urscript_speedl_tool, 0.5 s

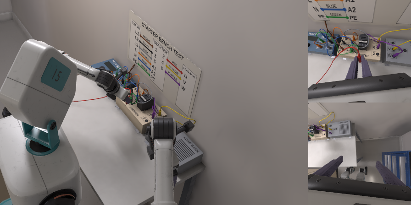R 115 904 668, 10 96 26, 39 20 -90, 128. L -22 1133 1217, 36 82 44, 78 0 -63, 13. Base. Camera 1309, 7 68 73, 100 -10 0

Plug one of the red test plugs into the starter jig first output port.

speedl(in_tool([0.000, 0.000, 0.000, 0.00, 0.00, 0.00]), a=5) # right
rq_move(0) # right
speedl(in_tool([0.049, 0.167, 0.048, -0.25, 0.62, 0.26]), a=5) # left
rq_move(255) # left
set_base([0.000, 0.000, 0.000])
